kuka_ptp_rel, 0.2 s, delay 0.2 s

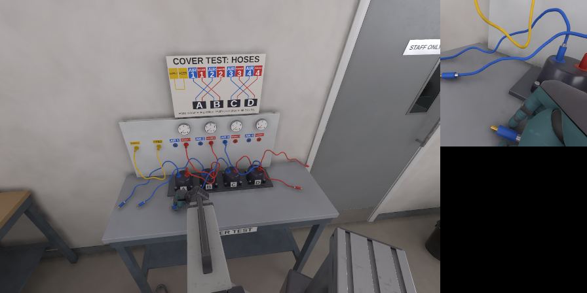R joints 55 70 18 45 -40 -26, 479 -393 865, 36 31 -88, 68 -73 3, 8, tips 16 29 122, 15 67 123, 6 36 87, -9 31 78, -19 33 71. Torso joints 699. Base. Head -64 35. Camera -9 91 1696, 35 -74 -58, -90 -43 0

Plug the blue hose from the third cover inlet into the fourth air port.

PTP_REL {A1 0.87, A2 -0.64, A3 3.6, A4 3.53, A5 -1.35, A6 -1.67}
GRIP(8.0)
